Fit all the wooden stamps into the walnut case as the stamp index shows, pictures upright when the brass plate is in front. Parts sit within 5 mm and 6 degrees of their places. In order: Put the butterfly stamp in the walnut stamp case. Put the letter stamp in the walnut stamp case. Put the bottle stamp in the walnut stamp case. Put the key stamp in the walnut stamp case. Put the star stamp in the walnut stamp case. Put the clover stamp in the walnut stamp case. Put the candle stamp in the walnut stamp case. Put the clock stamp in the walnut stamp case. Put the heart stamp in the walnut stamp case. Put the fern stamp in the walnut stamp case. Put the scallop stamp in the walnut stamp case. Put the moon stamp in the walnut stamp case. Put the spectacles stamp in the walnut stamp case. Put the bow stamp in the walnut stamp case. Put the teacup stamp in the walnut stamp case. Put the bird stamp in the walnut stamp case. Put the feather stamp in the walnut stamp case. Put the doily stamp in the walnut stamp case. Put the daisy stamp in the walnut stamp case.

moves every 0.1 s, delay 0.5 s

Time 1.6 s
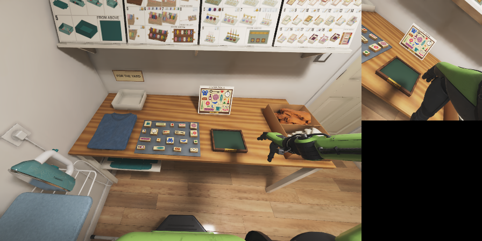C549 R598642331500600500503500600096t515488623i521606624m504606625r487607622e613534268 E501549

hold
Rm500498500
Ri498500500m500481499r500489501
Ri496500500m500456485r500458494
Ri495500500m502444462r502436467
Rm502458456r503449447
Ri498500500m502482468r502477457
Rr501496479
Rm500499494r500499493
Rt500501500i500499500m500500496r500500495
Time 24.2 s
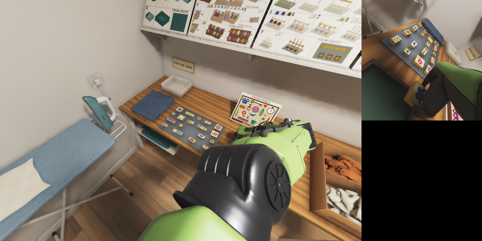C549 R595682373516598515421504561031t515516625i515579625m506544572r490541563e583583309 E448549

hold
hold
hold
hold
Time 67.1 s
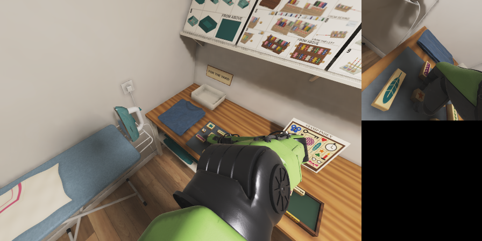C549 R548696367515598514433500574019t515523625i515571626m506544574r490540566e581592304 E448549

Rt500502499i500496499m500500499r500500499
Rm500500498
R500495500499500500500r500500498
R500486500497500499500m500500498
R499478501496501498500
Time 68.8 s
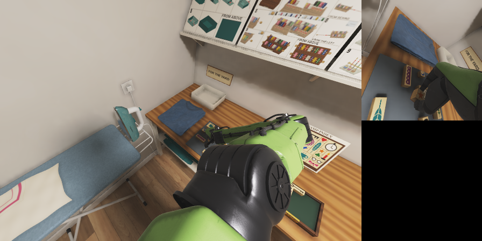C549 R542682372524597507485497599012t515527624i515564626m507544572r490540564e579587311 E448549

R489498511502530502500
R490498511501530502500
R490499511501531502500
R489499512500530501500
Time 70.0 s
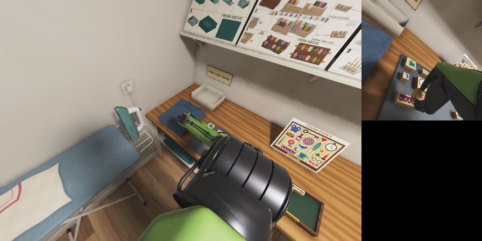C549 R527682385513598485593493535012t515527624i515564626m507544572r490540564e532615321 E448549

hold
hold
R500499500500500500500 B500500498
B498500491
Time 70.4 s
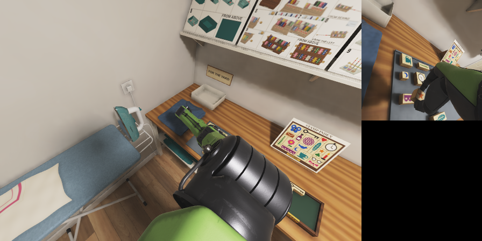C549 R525682387509598480598495520012t515527624i515564626m507544572r490540564e523612326 E448549

B496500481
R501500500 B495500470
B493500461
R501500500 B491500452
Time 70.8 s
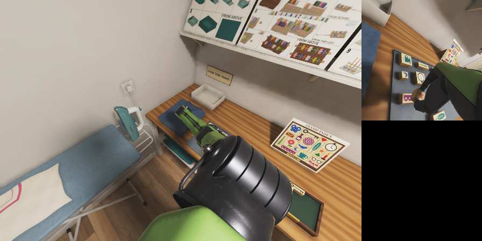C549 R525682387509598480598495520012t515527624i515564626m507544572r490540564e523612326 E448549

B490501444
R501500499 B489501437
B488501432
B487501428
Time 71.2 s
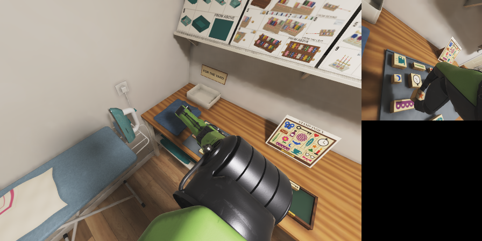C549 R525682387509598480598495520012t515527624i515564626m507544572r490540564e525612326 E448549

B486501424
B486501421
R501499499 B486501420
B485501419
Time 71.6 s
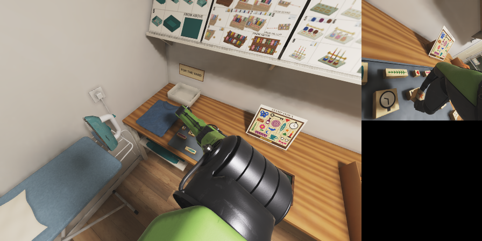C549 R526682387509598480598495520012t515527624i515564626m507544572r490540564e527612325 E448549

R500500500500501500500 B485501421
B486501424
B487501428
R499499499 B488501433
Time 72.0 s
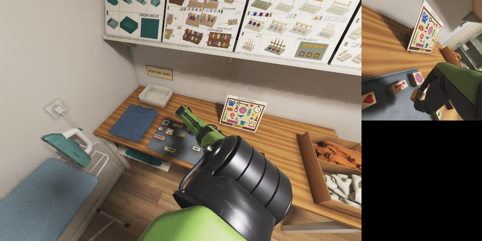C549 R526682387509598480598495520012t515527624i515564626m507544572r490540564e527612325 E448549

B489501439
B491501446
B492501454
R499499500 B493501464
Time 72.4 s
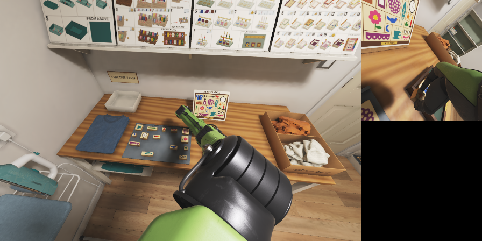C549 R526682387509598480598495519012t515527624i515564626m507544572r490540564e523611327 E448549

R498499500500499500500 B495501474
B497501483
R498500499 B499501492
hold
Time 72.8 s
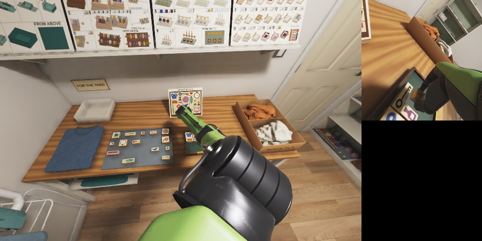C549 R525682387509598480598495519012t515527624i515564626m507544572r490540564e524612326 E448549

hold
hold
hold
R503506499 B500500500
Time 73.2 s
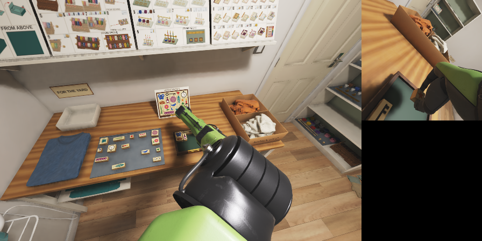C549 R525682387509598480598495520012t515527624i515564626m507544572r490540564e523612327 E448549

R505512498500501501500
R503514498
R501513499500500502500
R500511500
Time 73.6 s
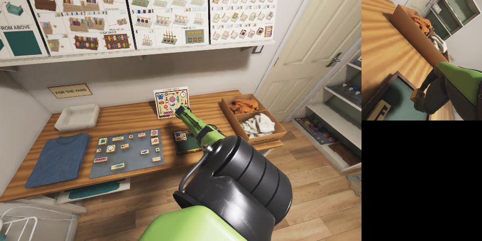C549 R525682387509598480598495520012t515527624i515564626m507544572r490540564e523612326 E448549

R500510500501500502500
R500509500
R501508500500500501500
R500507500500500501500
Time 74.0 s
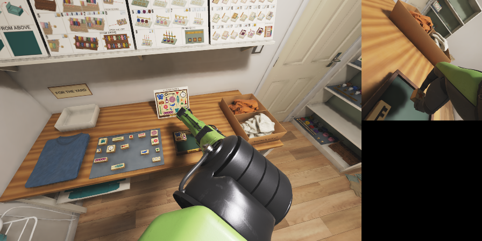C549 R527688386507598479598497519012t515527624i515564626m507544572r490540564e521612326 E448549

R500505500501500501500
R500503500
hold
hold
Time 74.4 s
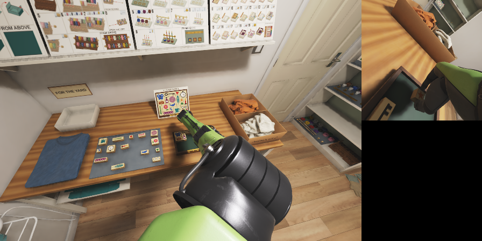C549 R527692386505598480598499519012t515527624i515564626m507544572r490540564e519612327 E448549

hold
Rt500501500i500499500
Rt499500500i500499500
Rt500498500i500502500
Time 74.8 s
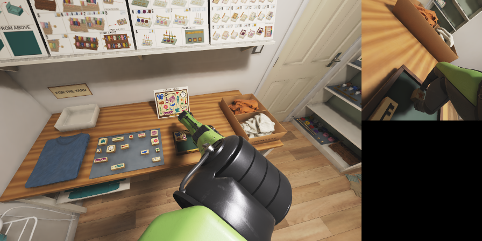C549 R527693386504598481598500519012t515527624i515564626m507544572r490540564e519612327 E448549

Rt500497500i500503500
Ri500504500
Ri500504500m500500501
Rt501500500r500500501
Ri500501500m500500502
R499495500499500499500t500501500r500500502
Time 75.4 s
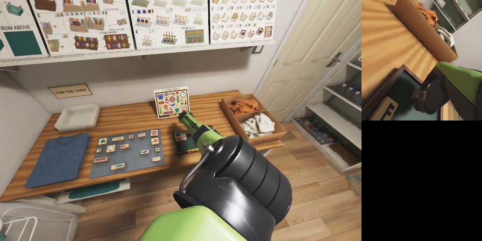C549 R527693386504598481598500519014t515525624i515566626m507544572r490540564e519612327 E448549

R499487500499500498500
R495482496499501497500
R488481489497503497500
R478486481494505498500
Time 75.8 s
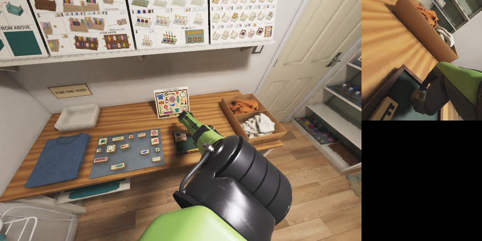C549 R527693386504598481598500519017t515524624i515569626m507544573r490540565e519612327 E448549

R468494474491507499500
R463499470489508500500
R463500470489508499500
R466500472490507499500
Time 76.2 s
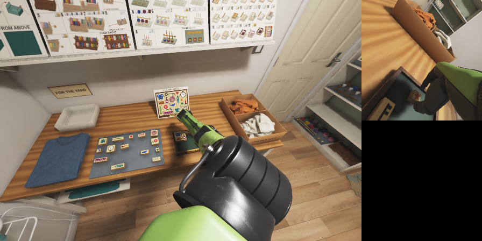C549 R525688385507598479598497518016t515525624i515569626m507544574r490540566e521612326 E448549

R469500474491506499500
R473500479493505499500
R478500483494503500500
R486500488496502500500
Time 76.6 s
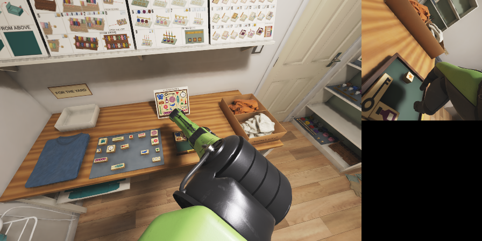C549 R510685372505593464600497506016t515525624i515569626m507544574r490540566e511613325 E448549

R494500495498501500500
R499500499
hold
hold
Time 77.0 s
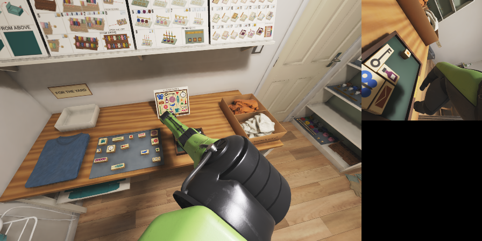C549 R499685363503589455600496500016t515525624i515569626m507544574r490540566e502613324 E448549

B502500505
B506500518
R498500500 B512500536
B517501551
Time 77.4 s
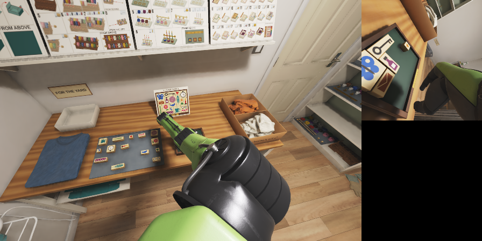C549 R496685361503588452600496499016t515525624i515569626m507544574r490540566e500612324 E448549

B519501558
B518501556
B515501546
B510500531
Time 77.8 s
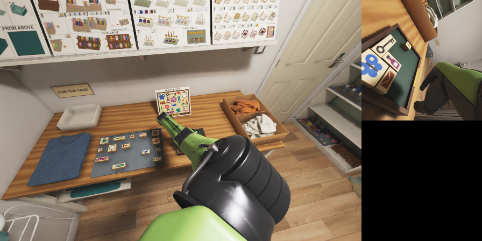C549 R495685361502588452600497499016t515525624i515569626m507544574r490540566e496612325 E448549

hold
R503500500
hold
hold
